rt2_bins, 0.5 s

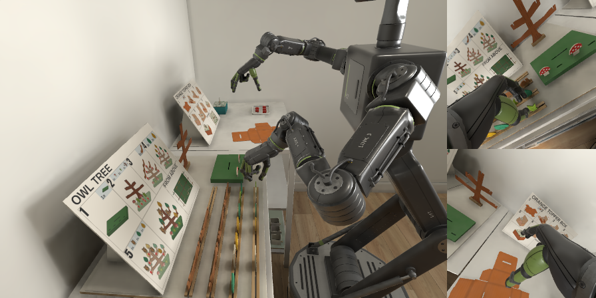R 477 -296 274, 0 0 -100, 100 8 0, 96, tips 15 -12 123, 24 105 124, 6 106 125, -10 40 66, -21 39 60. L 402 145 82, 5 1 -100, -100 -6 -5, 20, tips 15 -29 124, 24 -65 125, 7 -64 125, -10 -41 66, -21 -39 59. Base. Camera 339 877 554, 20 -87 -44, -98 -19 -7

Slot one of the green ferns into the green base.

0 128 128 128 128 128 128 0 128 128 128 128 128 128 128 128 128 128 128 128 128 128 128 127 127 108 127 127 126 201 128 128 128 128 128 128 128 128 128 128 128 128 128 128 128 128 128 128
